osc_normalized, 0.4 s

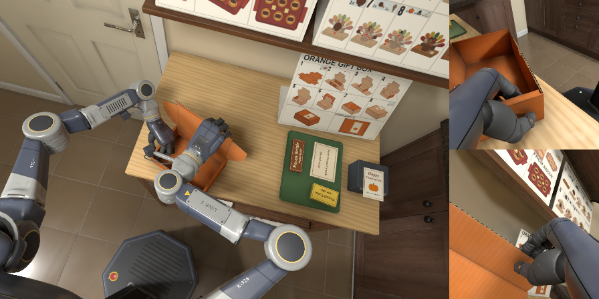R 580 -27 1177, 69 -7 -72, 72 -6 69, 0, tips 15 41 124, 20 54 125, 3 54 126, -13 54 123, -31 55 110. L 479 147 947, -49 -1 -87, 10 99 -7, 3, tips 20 -39 122, 19 -57 127, 4 -58 123, -12 -57 121, -28 -87 110. Base. Camera 269 -149 1876, 35 9 -93, 47 -88 9

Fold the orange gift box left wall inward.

[-0.008, 0.003, -0.167, -0.011, -0.148, -0.001, 1.00, -0.003, -0.007, 0.007, 0.000, 0.000, 0.000, 0.000, 0.000, 0.000, 0.003, -0.003, -0.006, 0.008, 0.020, 0.002, 0.000, 0.000, 0.000, 0.000, 0.000, 0.000, 1.00, -0.011, 0.004, 0.005, 0.000, 0.000, 0.000, 0.000, 0.000, 0.000, 0.000, 0.000, 0.000, 0.000, 0.000, 0.000, 0.000, 0.000, 0.000]
